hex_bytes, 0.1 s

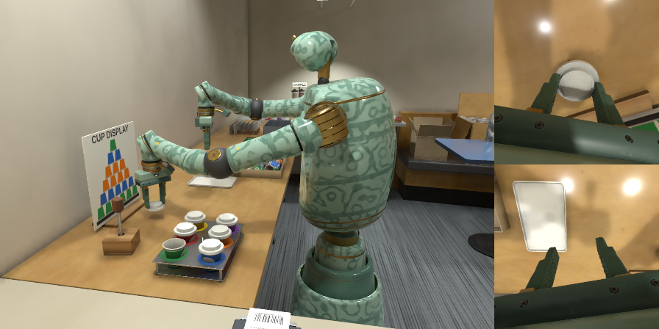R -163 321 1405, 0 100 0, 5 0 -100, 55. L -321 464 1138, -1 100 1, -75 0 -66, 47. Base. Camera 518, 0 28 96, 100 1 0

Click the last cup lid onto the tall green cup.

80080080080080080081289582E70D8008008009A9800800800
